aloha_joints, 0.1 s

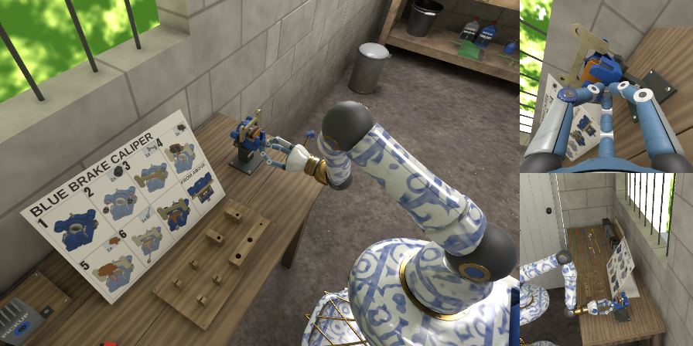R joints 3 62 -29 122 -17 -97 -156, 613 -169 110, 100 2 -1, -1 0 -100, 7, tips 0 -11 146, 10 7 146, -10 7 146. Torso joints 519. Base. Camera 299 450 786, 30 -58 -76, -85 -52 5
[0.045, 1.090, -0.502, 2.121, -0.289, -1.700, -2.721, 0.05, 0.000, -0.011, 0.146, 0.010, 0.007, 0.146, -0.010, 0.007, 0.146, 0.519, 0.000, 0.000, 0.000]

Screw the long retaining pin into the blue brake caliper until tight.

[0.129, 1.058, -0.402, 2.115, -0.324, -1.673, -2.527, 0.00, -0.002, 0.004, 0.138, -0.010, -0.005, 0.133, 0.007, -0.002, 0.137, 0.518, 0.000, 0.000, 0.000]
